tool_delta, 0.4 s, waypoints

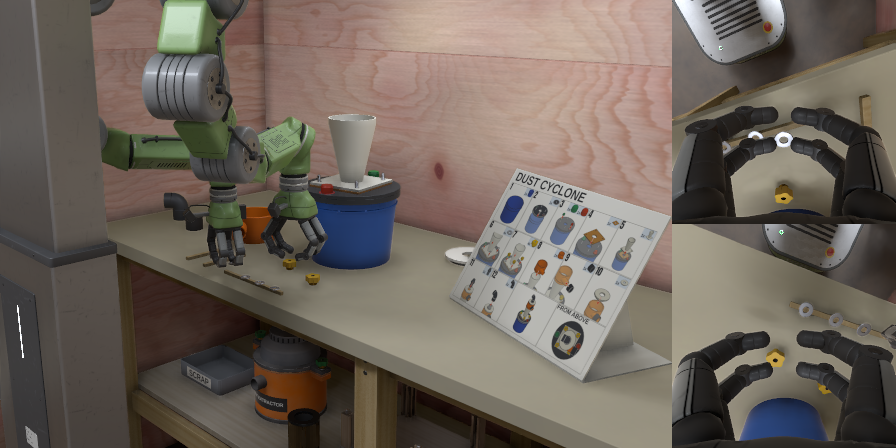R -87 520 1621, 0 100 0, -90 0 44, 24, tips 18 -20 131, 18 20 131, -18 20 130, -18 -20 131. L -243 565 1705, 0 100 0, -39 0 92, 11, tips 18 14 131, 18 -13 131, -18 -15 132, -18 15 132. Base. Camera 594, 0 27 96, 100 0 0

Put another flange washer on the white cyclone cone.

R529522516500500500501t500500500i500500500m500500500r500500500 L461515456503496526499t500500500i500500500m500505498r500494496 B500500500
